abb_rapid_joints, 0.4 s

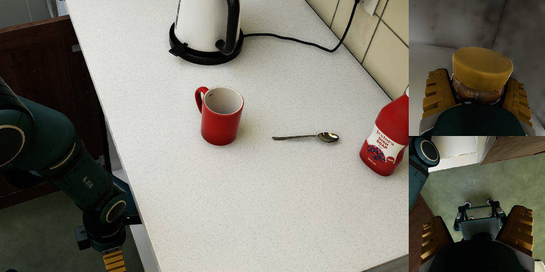R joints -32 56 -19 115 -9 18 29, 464 -25 231, 0 0 -100, 0 -100 0, 87. L joints 21 118 41 29 -52 -40 156, 794 91 63, 99 -10 -11, -10 -99 0, 78. Torso joints 46. Camera 414 -500 1143, 29 59 -76, 93 -36 7
T_ROB_R: MoveAbsJ [-32.2,56.4,-19.4,114.5,-8.9,18.0,28.9], vmax, fine, tool0;
T_ROB_R: g_MoveTo 87.0;
T_ROB_L: MoveAbsJ [20.5,118.0,40.8,29.4,-52.1,-39.9,155.6], vmax, fine, tool0;
T_ROB_L: g_MoveTo 78.5;
Set_torso [45.6];

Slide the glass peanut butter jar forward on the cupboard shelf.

T_ROB_L: MoveAbsJ [20.4,118.1,40.8,29.0,-52.2,-39.8,155.9], vmax, fine, tool0;
T_ROB_L: g_MoveTo 61.4;
